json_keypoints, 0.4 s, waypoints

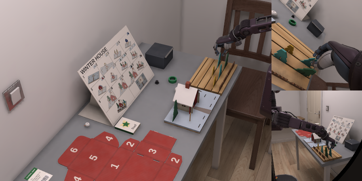R 548 -307 91, 7 2 -100, 95 29 7, 14, tips 13 26 105, 20 53 105, 5 53 105, -8 34 56, -18 33 50. Base. Camera -381 1155 1242, 57 -53 -63, -71 -71 -5
{"arm": {"points": [540.1, -309.6, 210.5, 531.9, -311.8, 89.6, 564.7, -301.7, 92.1], "thumb": [12.7, 25.7, 104.6], "index": [19.8, 52.8, 105.4], "middle": [5.4, 52.6, 105.0], "ring": [-8.1, 33.7, 55.5], "little": [-18.0, 32.7, 49.9]}, "base": [0.0, 0.0, 0.000]}

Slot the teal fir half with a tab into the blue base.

{"arm": {"points": [540.4, -309.4, 207.1, 535.5, -310.7, 86.4, 561.8, -302.6, 88.4], "thumb": [12.7, 30.7, 104.6], "index": [19.8, 47.8, 105.4], "middle": [5.4, 47.6, 105.0], "ring": [-8.1, 33.6, 55.5], "little": [-17.8, 32.7, 50.0]}}
